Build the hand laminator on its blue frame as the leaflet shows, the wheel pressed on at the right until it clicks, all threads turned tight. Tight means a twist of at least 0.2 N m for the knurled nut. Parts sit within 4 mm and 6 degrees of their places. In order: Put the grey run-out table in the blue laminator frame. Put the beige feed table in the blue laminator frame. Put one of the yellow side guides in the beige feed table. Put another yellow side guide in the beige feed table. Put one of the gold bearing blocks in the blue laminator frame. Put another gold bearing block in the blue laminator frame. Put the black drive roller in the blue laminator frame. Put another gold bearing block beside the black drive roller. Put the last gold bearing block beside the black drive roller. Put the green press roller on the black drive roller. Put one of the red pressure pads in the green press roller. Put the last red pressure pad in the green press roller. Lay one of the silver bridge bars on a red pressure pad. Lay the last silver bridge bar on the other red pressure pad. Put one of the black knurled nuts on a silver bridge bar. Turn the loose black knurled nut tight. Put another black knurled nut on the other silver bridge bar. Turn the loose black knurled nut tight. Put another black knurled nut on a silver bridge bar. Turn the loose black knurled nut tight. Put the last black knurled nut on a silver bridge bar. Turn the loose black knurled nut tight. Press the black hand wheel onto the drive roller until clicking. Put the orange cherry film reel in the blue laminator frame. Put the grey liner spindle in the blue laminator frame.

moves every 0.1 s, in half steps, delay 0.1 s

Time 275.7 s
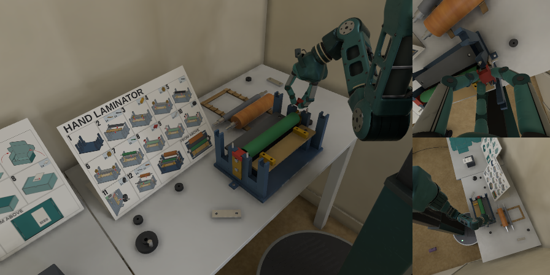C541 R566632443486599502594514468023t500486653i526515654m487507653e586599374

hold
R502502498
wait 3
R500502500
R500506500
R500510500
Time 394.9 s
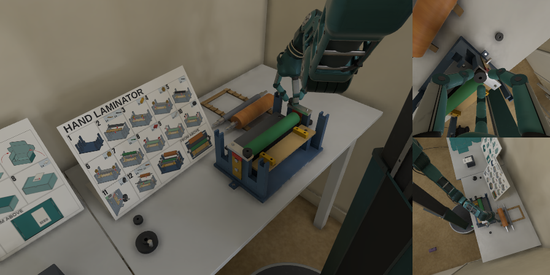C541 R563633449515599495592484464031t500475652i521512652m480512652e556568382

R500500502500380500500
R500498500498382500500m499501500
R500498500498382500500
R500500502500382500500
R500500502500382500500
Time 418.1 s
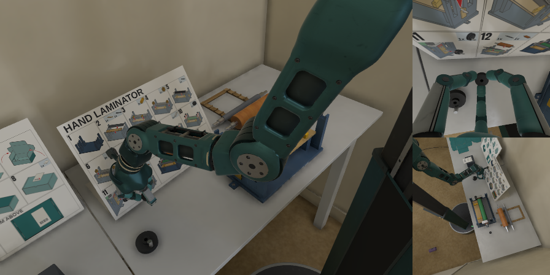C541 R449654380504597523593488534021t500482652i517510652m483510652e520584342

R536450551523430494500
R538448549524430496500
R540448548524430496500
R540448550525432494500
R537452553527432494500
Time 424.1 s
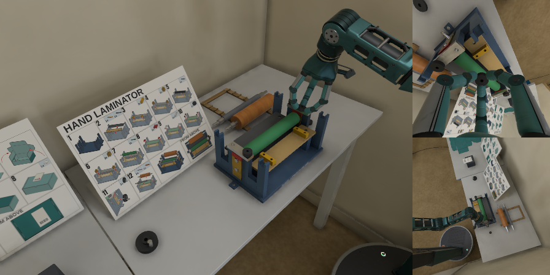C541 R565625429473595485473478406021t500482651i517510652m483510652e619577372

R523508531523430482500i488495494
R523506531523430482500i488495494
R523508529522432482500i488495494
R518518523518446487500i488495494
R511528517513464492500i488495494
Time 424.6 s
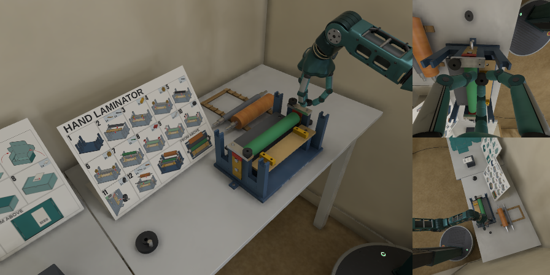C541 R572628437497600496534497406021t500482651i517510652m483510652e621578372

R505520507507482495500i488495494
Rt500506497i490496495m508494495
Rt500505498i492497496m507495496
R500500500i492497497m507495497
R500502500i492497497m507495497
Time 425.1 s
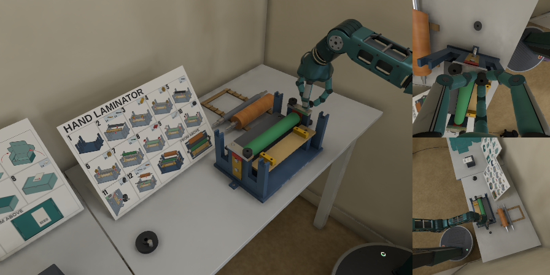C541 R573631439500600500544500410022t500482651i517510652m483510652e621578372

R498512500i491497497m507495497
R498522500500502500500i491497497m507495497
R498518500i491497497m507495497
Ri492497497m507495497
Ri490496496m508494496
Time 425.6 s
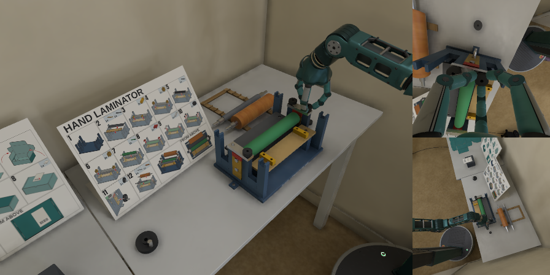C541 R572634439500600500544500410022t500482652i517510652m483510652e621578372

Rt500507497i489496495m509494495
R500504500498502500500t500508496i488495494m510493494
R500502498500516500500i488495494m510493495
R502502498500532500500i488495494m510493495
R501502496500552500500i488495495
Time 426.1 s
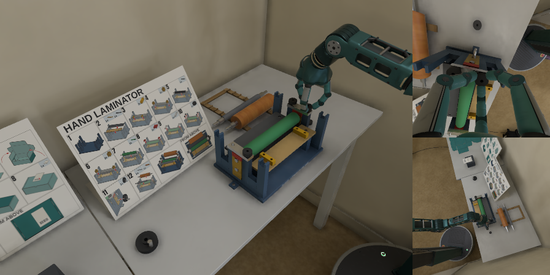C541 R572634439500600500536500407021t500482651i517510651m483510652e620578372

R501502496500570500500i488496495m510493495
R499502494498590500500i489496495m510493495
R499502494498606500500i489496495
R497502496496612499500i489496495m509493495
R497502496494614501500i489496495m509493495
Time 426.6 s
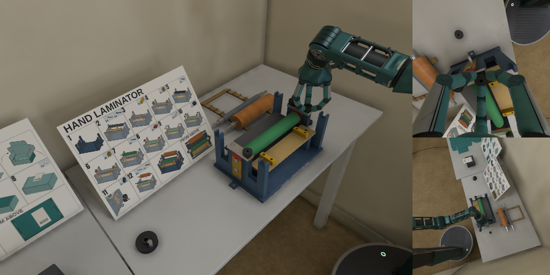C541 R572634439498600500461499408021t500481651i516509651m483510652e611571377

R498502498493614505500i489496495m509493495
R498502498491614509500i489496495m509493495
R498502498492616513500i489495495m509493496
R498502498496616513500i489495495m509493496
R496500499498614511500i489495495m509493495
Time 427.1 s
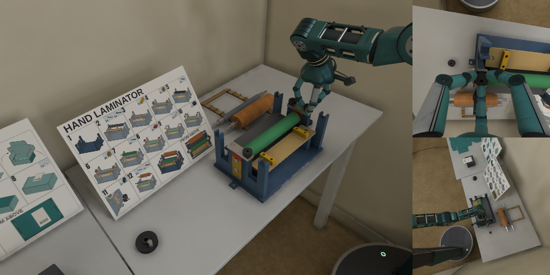C541 R573634439489599500401489490021t500482651i517510651m483510652e603558390

R496500501500614510500i488495495m510493495
R494502501501614506500i488495495m510493495
R494500503501614504500i488495495m510493495
R494500503498614502500i488495495m510493495
R497502505498614502500i488495495m510492495
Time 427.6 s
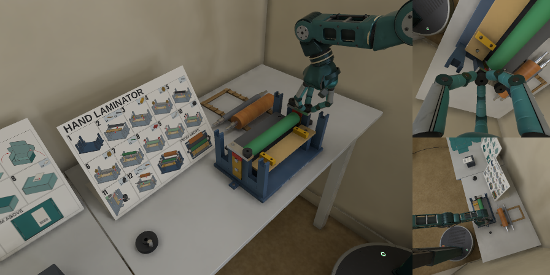C541 R573634439492599514442484580021t500482651i517510652m483510652e605554396

R497502507500614502500i488495494m510492495
R499500506501616504500i488495494m510492495
R499502506503616504500i488495494m509493495
R501502508500614502500i488495494m509492494
R503502508500614502500i488495494m509492494
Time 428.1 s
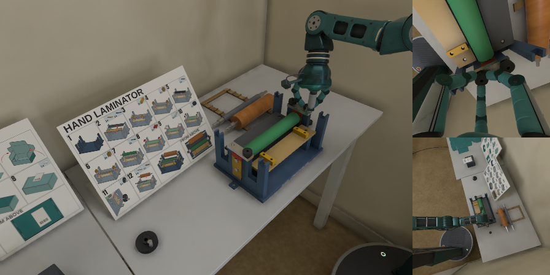C541 R572634439508599514541484590021t500482651i517510652m483510652e612562392

R503502506502616502500i488495495m509493495
R505502505502616502500i489495495m509493495
R505502505502614502500i489495495m509492495
R507502503502614500500i489495494m509492495
R506502501502616500500i489495494m509492495
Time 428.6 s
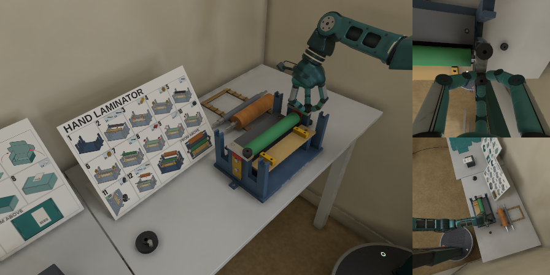C541 R572634439516599501598484508021t500481651i517510652m483510652e617570384

R504502501502614500500i489495494m509492495
R502502502502606500500i489495495m509492495
R502502502502566500500i489495495m509492495
R502502500502526500500i489495495m510492495
Ri489495495m510492495
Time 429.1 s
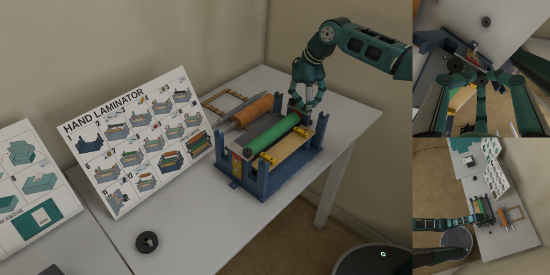C541 R572634439511599489572484433021t500482651i517510652m483510652e617573380

Ri489495495m510492495
R502502500500498500500t500506498i491496496m507494496
R502500500500494500500t500502500i497499499m503498499
R502500500500490500500t500499500i501500500m499500500
R502500498500480498500t500499500i501501500
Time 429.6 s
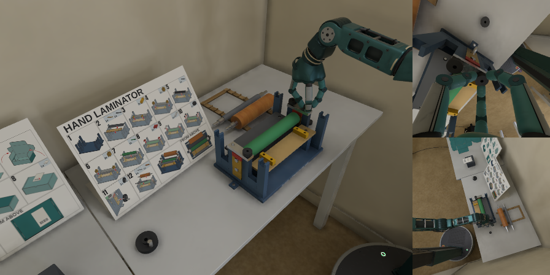C541 R572634439511599490574485434022t500481651i517510652m483510652e617573380

R504500497500464498500t500498500i502501500m498501500
R504500497498430500500t500498500i502501500m498501500
R504500497498398500500
R502498498500384500500t500500499
R502498500500382500500
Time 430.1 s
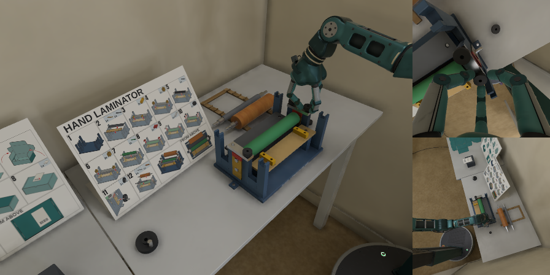C541 R573634439516599498598484489029t500477652i520511652m480511653e617571384

R500500500498380500500
R500500502498380500500t500502499
R500498502500382502500t500502499
R500498502500382502500
R500498502500382500500t500502499
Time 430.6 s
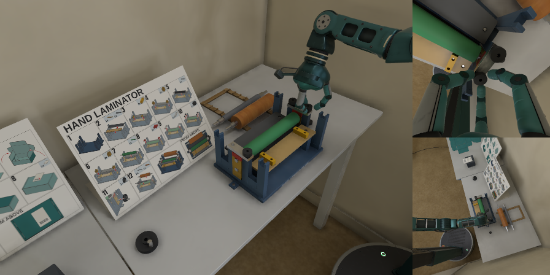C541 R573634439509599514554484582029t500477651i520511652m480512653e612562392

R500498502500380498500t500503499
R498498500500380498500
R498498500498382498500
R498498500500382500500
R498498500500382500500
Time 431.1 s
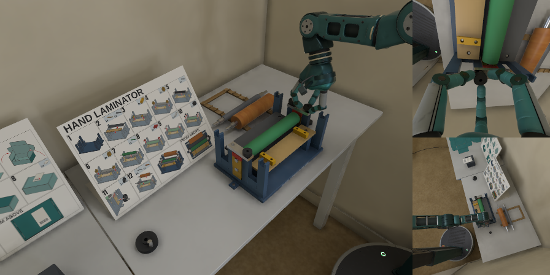C541 R572634439492599513450484585029t500478651i520511652m480512653e605554396

R500500500500382500500t500503499
R498500500500380500500
R498500500502380500500
R498500500502382500500
R498500500502382500500
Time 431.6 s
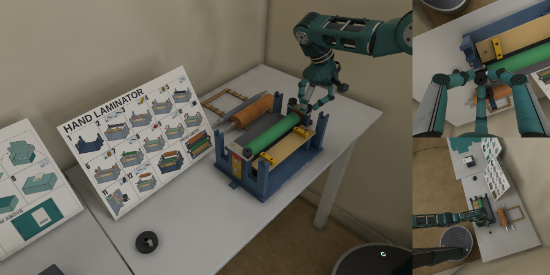C541 R572634439484599499402484493028t500478651i520511652m480512653e606561388

R498500498502380500500
R499500496502380500500
R500500498502382500500
R498500498500382500500
R500502498500382500500
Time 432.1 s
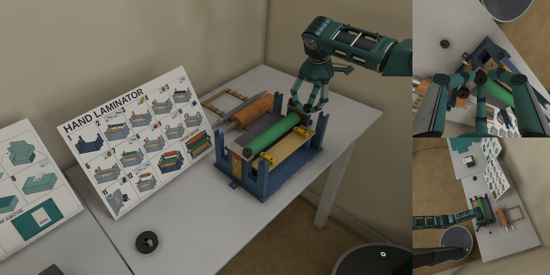C541 R572634439494599486462485409028t500478651i520511652m480512653e612570380

R498502500500382502500
R498502502500390502500
R500500502502430502500
Rt500501500
R502500500500496500500t500498501i501500500m499501500
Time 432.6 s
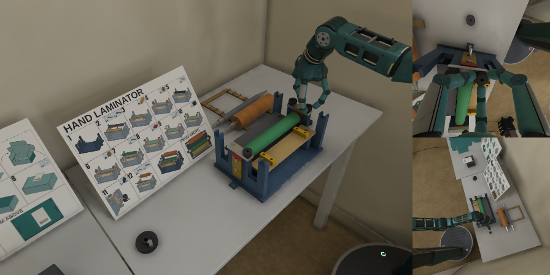C541 R572634439507599487545485412027t500480650i520511652m480512653e617573379

hold
Rt500498501
Rt500498501
Rt500497501i501501500
R502500500m499500500
hold
R502500500
hold
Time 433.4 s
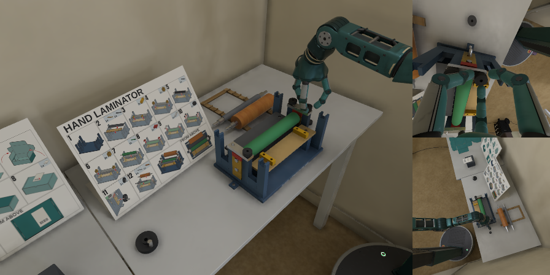C541 R573634439507599487545485412033t500475652i521512652m478512653e617573379

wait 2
R500500498500504500500t500504501i496498501m505497500
R498500498500510500500
R500498498500522500500t500504500i496498500
R500498498500536500500i497498499m503498499
R501500496500570500500t500506498i494496497m507496497
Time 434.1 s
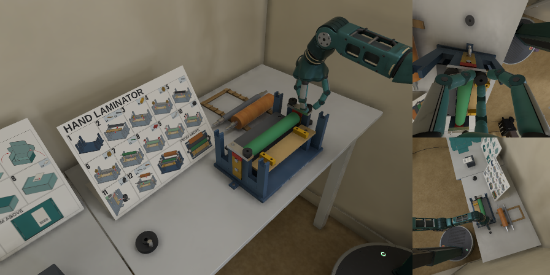C541 R572634439505599486534485407025t500478653i518510653m482510653e616573379

R501500496500602500500t500505498i495497498m505497498
R501500496500616500500t500506497i495497497m505497497
R500500498500618500500t500507497m505497497
R500500498498620498500t500508497i494496497m507496497
R500498498498620498500t500509497i494496497m508495496
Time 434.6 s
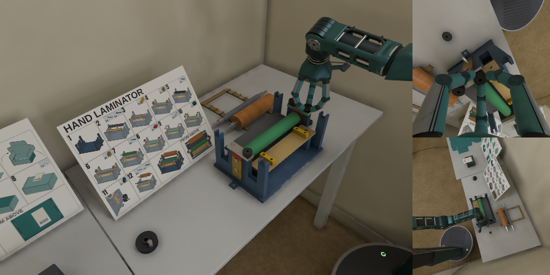C541 R572634439491599488443485419022t500479652i516509651m484509652e610568382

R500498498500618500500t500509496i492495496m508495496
R498498498500618500500t500510496i492495496m509494495
R498498498500618500500i492495496
R498498498498618500500t500509496i492495496
R498498500498618500500
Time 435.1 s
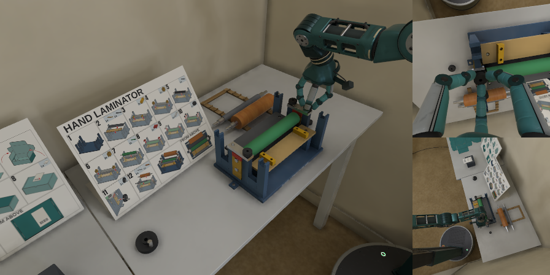C541 R572634439485599503402485515022t500479652i516509651m484509652e604557391

R498498500498618500500
R498498500500620500500
R500498500500620500500i493494496m508494495
R500498502500618500500i493494496m508494495
R500498502500618502500i493494496m508494495
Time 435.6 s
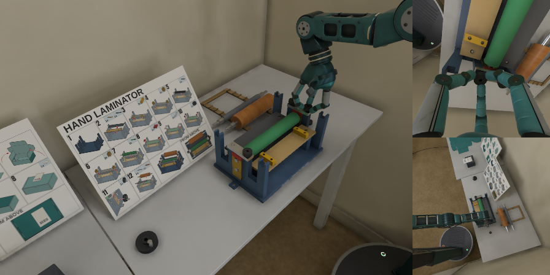C541 R572634439496599515470485594022t500479652i516509651m484509652e606554396

R500498502500618502500i493494496m508494496
R500498502500620502500t500510496i493494496m508493496
R502498502500620502500i493494496m508493496
R502498500500620500500t500509496i493494496m508493496
R502498500500618500500t500510496i493494497m508493496
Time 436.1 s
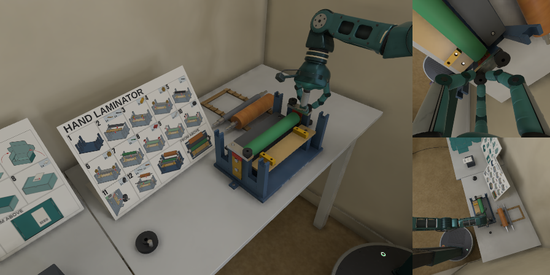C541 R573634439511599510570485569022t500479652i516509651m484509652e614565390

R502498500502618500500i493494496m508493495
R504498499502618500500i493493496m508493495
R504498499502620500500i493493496m508493496
R502498500502620500500i493493496m507493496
R498498502502610500500i493493496m507493496
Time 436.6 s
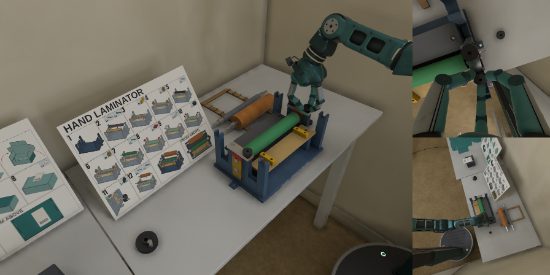C541 R573634439514599494593485468022t500479652i516509652m484509652e618573381

R498498502502570500500i493493496m507493496
Ri493493496m508492495
Ri493493496m508492495
Rt500508496i495494497m506494496
Rt500505498i497496498m503496498
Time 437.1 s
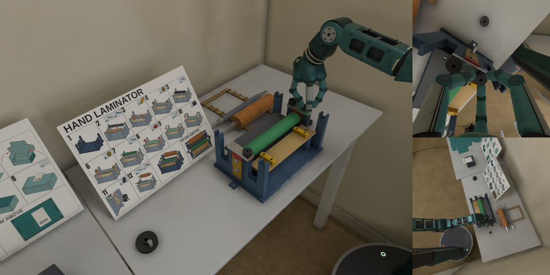C541 R572634439511599490572485432022t500480652i516509652m484509652e618573380

R500496500500496500500t500502499i499499499m501499499
R500496500500490500500t500499500i500500499m499500500
R500496500500480500500t500499500i501500500
R502498498500464500500t500498500i501501500m499501500
R504500497500430498500t500497500i502501500m498501500
